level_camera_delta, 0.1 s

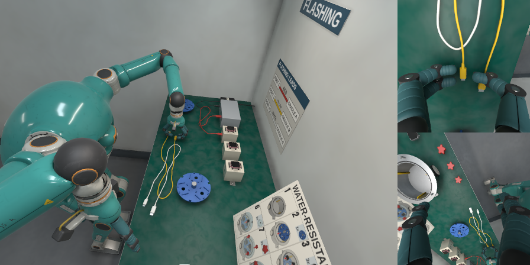R -155 491 207, -1 100 0, -89 0 46, 126, tips 0 -75 146, 12 74 147, -12 74 147. L -50 752 815, -1 100 0, -99 -1 11, 26, tips 0 23 130, 12 -20 130, -12 -20 130. Base. Camera 769, 7 65 75, 99 -10 0

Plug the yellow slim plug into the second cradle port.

R500500500i500500500 L501506499500500500497t500499499i500501500m500502500 B500500500
